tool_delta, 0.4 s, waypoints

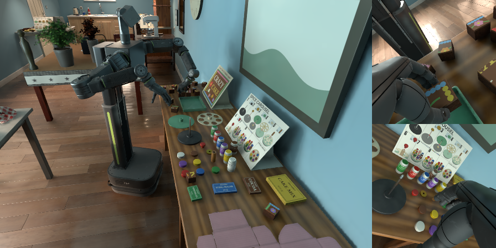R -131 518 1061, 0 100 0, 99 0 -17, 81, tips 13 -10 103, 18 89 104, 3 90 105, -11 90 102, -24 88 86. L -14 715 1678, 7 96 26, 98 -11 15, 31, tips 13 -17 104, 20 -60 105, 6 -60 105, -9 -36 48, -18 -34 44. Base. Camera 806, 1 53 85, 100 -2 0

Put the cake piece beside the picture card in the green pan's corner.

R500500500t500500500 L495494533500500501485t500492499i499503499m500503499r500500500l500500500 B500500500
